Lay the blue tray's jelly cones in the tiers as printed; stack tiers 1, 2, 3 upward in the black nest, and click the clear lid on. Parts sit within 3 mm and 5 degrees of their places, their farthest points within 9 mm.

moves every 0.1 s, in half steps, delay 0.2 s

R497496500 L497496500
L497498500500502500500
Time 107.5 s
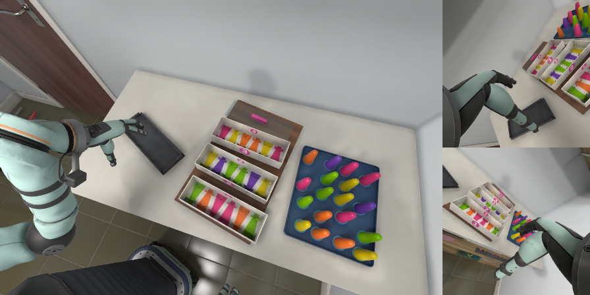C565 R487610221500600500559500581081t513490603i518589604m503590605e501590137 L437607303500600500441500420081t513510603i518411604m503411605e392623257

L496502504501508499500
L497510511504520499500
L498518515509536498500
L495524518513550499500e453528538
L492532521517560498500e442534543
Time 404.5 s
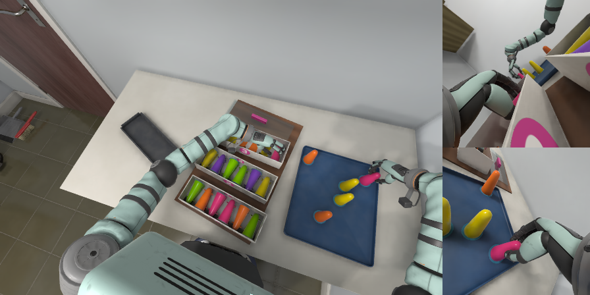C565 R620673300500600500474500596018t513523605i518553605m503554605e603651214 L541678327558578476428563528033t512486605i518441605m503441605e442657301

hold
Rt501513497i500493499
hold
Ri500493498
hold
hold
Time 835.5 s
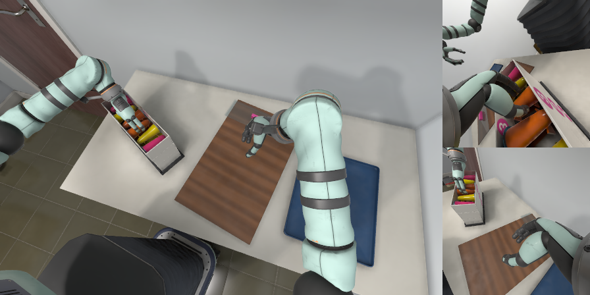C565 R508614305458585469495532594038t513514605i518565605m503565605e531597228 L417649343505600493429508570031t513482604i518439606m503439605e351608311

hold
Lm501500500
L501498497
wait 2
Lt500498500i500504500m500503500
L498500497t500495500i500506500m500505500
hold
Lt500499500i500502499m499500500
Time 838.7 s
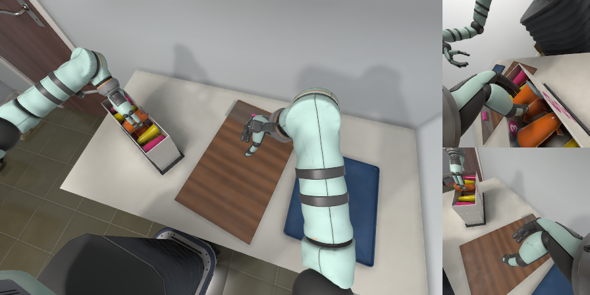C565 R507614306456584467495534594038t513514605i518565605m503565605e530596231 L418638343505600494429507570024t513480604i517443605m503444605e350602314

R454482539488506510500 L560452464519506481500
R452482540487506513500 L572462456523508476500
R451482541487506513500 L578468452524510475500
R451482541489506512500 L580470451526510474500
R451482541489506512500 L582472450526510474500e547532484
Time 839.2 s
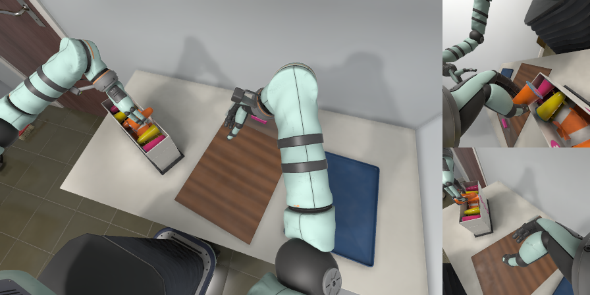C565 R495610317445574461495544590038t513514605i518565605m503565605e521590244 L434625335521597510435506575024t513480604i517443605m503444605e353604313

R452482540489508512500 L581472452526510474500
R456484535490506511500 L576474456525508476500
R462486529492504510500 L565480460520506480500
R473488520494504506500 L545482471515506486500
R483492511498504504500 L527488480511504491500
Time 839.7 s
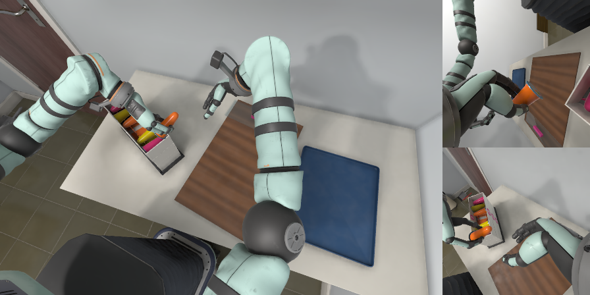C565 R482606328436562456494553584038t513514605i518565605m503565605e508582256 L457618323543585530442501582024t513480604i517443605m503444605e365611310

R492494503 L514492489506502494500
R497494499500500500500 L506496494
R498496497
hold
R500498496
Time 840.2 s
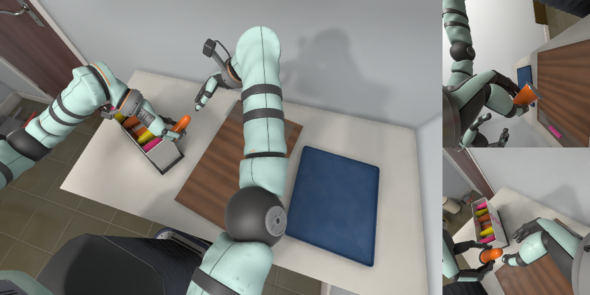C565 R479604331433559455494555583038t513514605i518565605m503565605e505580259 L463616320549580534445499583024t513480604i517443605m503444605e368612309

hold
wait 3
R498496494
hold
hold
hold
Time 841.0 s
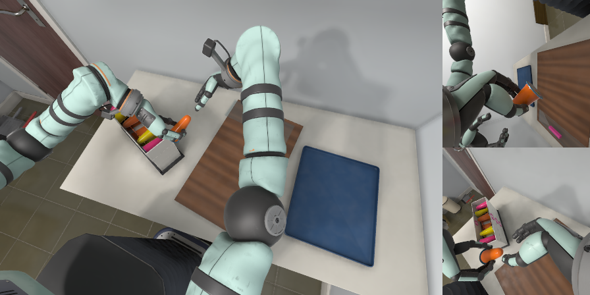C565 R479604331433560455494555583038t513514605i518565605m503565605e505580258 L463616320549580534444499583024t513480604i517443605m503444605e368612309

R496500493t500505500i500495500m500495500
R490506488501502502500
R481514481502504503500i500495500
R475520476504506502500t500503500m500499500
R469524475t500501500m500499500
R468524476501502502500t500503500i500498500m500499500
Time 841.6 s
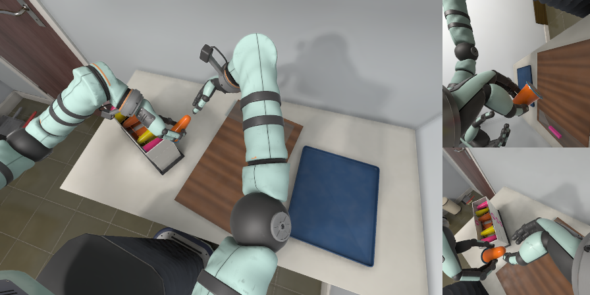C565 R476607329432559457495554584029t513519605i518560605m503560605e510587254 L463616320549580534444499583024t513480604i517443605m503444605e368612309

R474518481t500500499i501500500
R481512486t500499500i500501500
R487506492t500499500i500501500
hold
hold
